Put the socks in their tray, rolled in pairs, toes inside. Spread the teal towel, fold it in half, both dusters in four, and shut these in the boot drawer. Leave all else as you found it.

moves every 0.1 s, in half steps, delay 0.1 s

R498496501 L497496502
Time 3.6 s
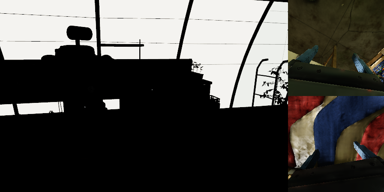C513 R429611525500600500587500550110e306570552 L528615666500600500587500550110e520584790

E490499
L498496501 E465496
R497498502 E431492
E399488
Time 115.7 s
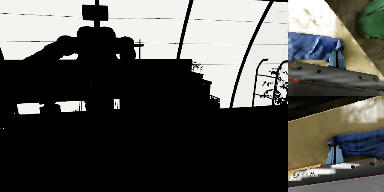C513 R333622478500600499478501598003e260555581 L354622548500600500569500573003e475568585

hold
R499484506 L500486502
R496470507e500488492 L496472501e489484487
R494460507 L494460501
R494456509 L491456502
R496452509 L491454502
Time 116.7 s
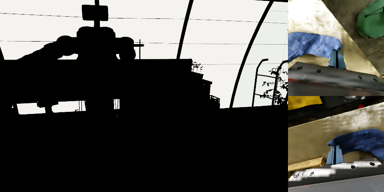C513 R331608480500600499478501598003e255548582 L351608548500600500569500573003e472563581

R488430510 L486430499e476466480
R488430510 L485430501e475468482
R492436510 L487436503
R493444511 L491444504
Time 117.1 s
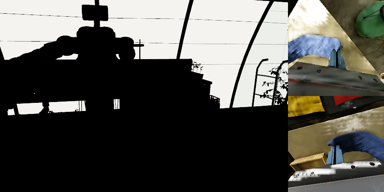C513 R328595482500600499478501598003e251543583 L347595547500600500569500573003e469556577

R495458511 L495458505e489464483
R506470512 L505472505e502456480
R517478514 L519480508e516464485
R533484518 L534484514e528484496
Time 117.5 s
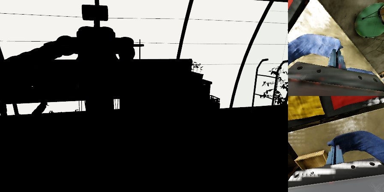C513 R328586484501600500478501598003e249540583 L347586548500600500569500573003e470547573

R547484521 L547484519
R560486524 L561486522
R568488526 L570490524e560498507
R574488527 L574490525e572468500
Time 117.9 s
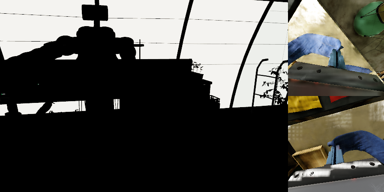C513 R337583488500600500478501598003e252541581 L355583551500600500569500573003e478547574

R578490528 L578490526e576460501
R580490526 L580490526e575478511
R582492527 L582492527
R578494526 L579494524
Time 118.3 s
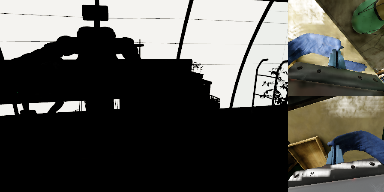C513 R353582493500600500478501598003e259545576 L372582556500600500569501573003e495541576

R572496525 L573496523
R567496523 L567498521
R563498522 L565498521
R565500523 L565500521e558494525
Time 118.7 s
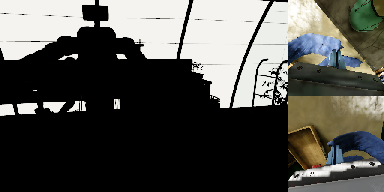C513 R368581497500600499478501598003e267548571 L387581560500600500569500573003e510542581

R569500522 L567500521
R569500522 L569500520
R565500521 L565502519
R540498513 L540500513
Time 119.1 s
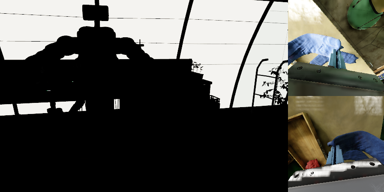C513 R384582502500600500478500598003e279553566 L403582564500600500569500573003e527541590

R515498507 L515498507
L499498504
hold
hold
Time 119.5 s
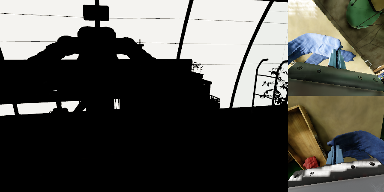C513 R387583503500600500478500598003e280553565 L406582565500600500569500573003e529541590

hold
R505496503 L505498503
R505494503
hold
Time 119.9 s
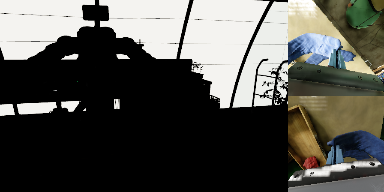C513 R388583503500600500478500598003e280553565 L407583565500600500569500573003e529541591

R502496502
hold
hold
hold
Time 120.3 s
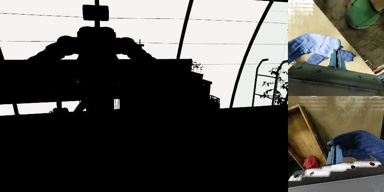C513 R388582503500600500478500598003e280553565 L407583565500600500569500573003e529541591

hold
R528500511e522490483 L529500509
R556502517e536476469 L556504517
R569504522e546484467 L569506520
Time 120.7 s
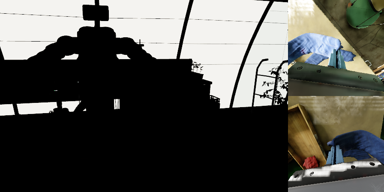C513 R391583504501600500478500598003e283550562 L410583566500600500568500573003e535541594

R562504518 L563506519
R551506518 L552506516
R544506514500500500500 L546506514
R536508512 L538508513500500498500
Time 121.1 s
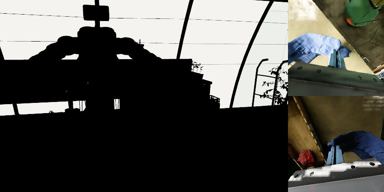C513 R403584507500600500478500598003e289551559 L422584569499600500569500573003e543541601

R531508509 L533510509
R525512506 L527512506
R522516503 L523516505e520500519
R516520500 L518522502
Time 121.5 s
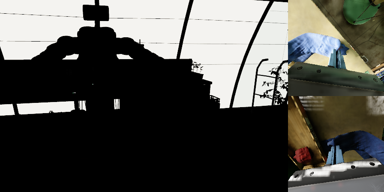C513 R410588509500600500478500598003e296554558 L430588571500600500569500573003e550541607

R515524495 L517526498
R514530493 L515530497
R514532493 L513532497
R514530493 L513530497
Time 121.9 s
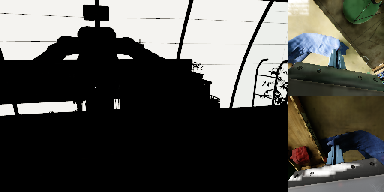C513 R413594507500600500478500598003e299556558 L433594570500600500569500573003e552543610

R512528492 L515528497
R514526493 L515528497
R514526493 L515528499
R514526493 L515526499
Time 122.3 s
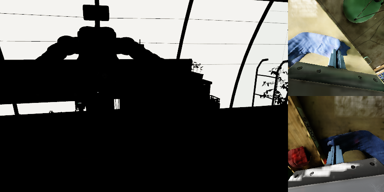C513 R416600506500600500478500598003e301558558 L436600569500600500569500573003e553545613

R514526493 L516524500
R512524492 L516524500e508504512
R512524494 L514526501e508504510
R512524494 L512526501
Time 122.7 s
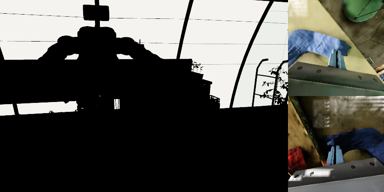C513 R419606504500600500478500598003e305560558 L439606569500600500569500573003e555546616

R510524494 L512524501
R510520494 L512522501
R510522494 L510522500
R508522494 L508520500
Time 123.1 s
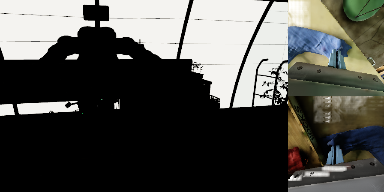C513 R421612502500600500478500598003e308563558 L442612568500600500569500573003e557548619

R507520495 L509520498
R507520495 L509522498
R507518495 L508520500
L506510501
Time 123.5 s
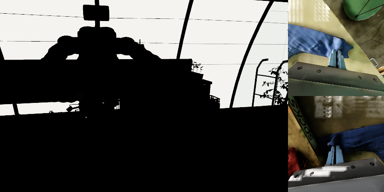C513 R423616500500600500478500598003e310564559 L444617568500600500569500573003e557550620

R500500500
hold
hold
hold
hold
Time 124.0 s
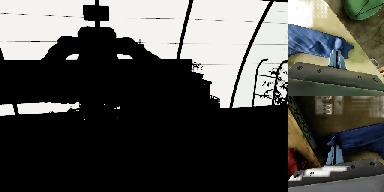C513 R423618500500600500478500598003e311564559 L445618568500600500569500573003e558550621

R498498502 L496498501
R494498501 L494498501
hold
hold
hold
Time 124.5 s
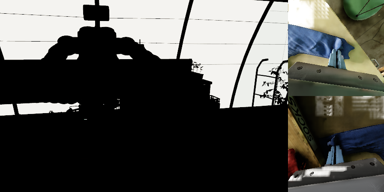C513 R423618500500600500478500598003e310564559 L444618567500600500569500573003e557550621

hold
R500504502 L500504502
R500512502 L500512502
R500512502 L500512502
R500506502500500500510 L500508502500500500510
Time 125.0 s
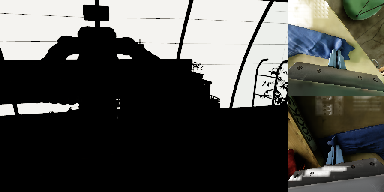C513 R423620500500600500478500598003e311565559 L444620568500600500569500573003e557551621

R500502500500500500507 L501502504500500500507
R501498496500500500515 L503500507500500500517
R501496494 L506498510e504494501
R502496492500500500514 L506498510500500500517
